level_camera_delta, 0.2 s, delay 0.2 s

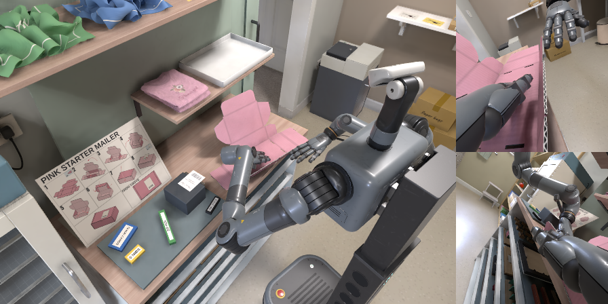R 370 1071 1017, -29 94 -15, -84 -33 -43, 28, tips 58 103 74, 33 142 96, 6 153 102, -22 143 98. L 126 1084 956, 22 97 -9, -50 4 -87, 27, tips 58 -103 74, 33 -139 101, 6 -155 98, -22 -147 92. Base. Camera 1933, 0 71 71, 100 0 0

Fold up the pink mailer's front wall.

R494486514505502489499t500500500i500501500r500504495 L508492497474491483499t500500500i500497496m500506508r501507509 B500500500
